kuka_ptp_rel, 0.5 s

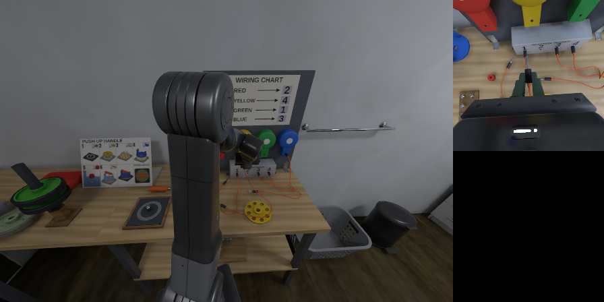R joints 36 22 94 20 33 -34, 473 -327 1010, 54 -16 -83, -29 -96 0, 13. Torso joints 420. Base. Camera -85 -31 1484, 80 -29 -53, -34 -94 0

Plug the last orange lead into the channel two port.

PTP_REL {A1 4.57, A2 16.73, A3 -6.54, A4 6.46, A5 -4.79, A6 -11.70}
GRIP(0.0)
